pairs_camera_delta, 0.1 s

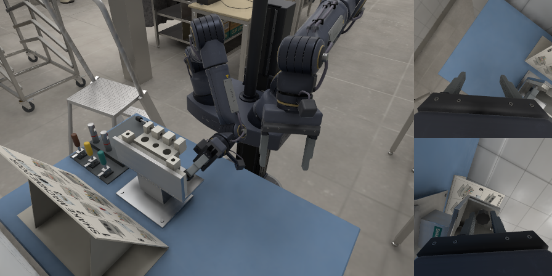R -51 99 770, -60 53 -60, 39 -47 -79, 35. L 167 52 616, -4 93 37, -99 -8 8, 80. Base. Camera 710, 0 -75 -66

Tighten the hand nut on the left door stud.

R: position x=+0 y=+0 z=+0 rotation rx=+17.4 ry=-15.3 rz=+17.6 | L: position x=+0 y=+0 z=+0 | base forward=+0 left=+0 turn_left=+0.0
